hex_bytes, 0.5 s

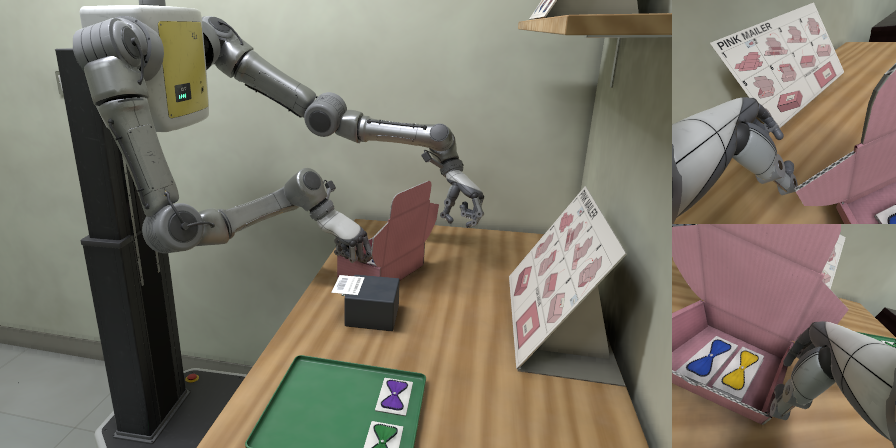R 46 561 1244, 16 96 21, 78 1 -63, 19, tips 15 23 119, 18 71 120, 7 47 75, -11 44 66. L 329 504 1349, -21 95 -25, -77 0 64, 23, tips 15 -23 122, 17 -78 123, 7 -47 81, -11 -43 71. Base. Camera 1430, 0 35 94, 100 1 0

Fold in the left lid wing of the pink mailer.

7FF7FE7FF800800800C708008008007F380E8018008018168007F38248B6A997E4808AAB7F6BB37F382A7FF7F37D6800800800800800800800800800800
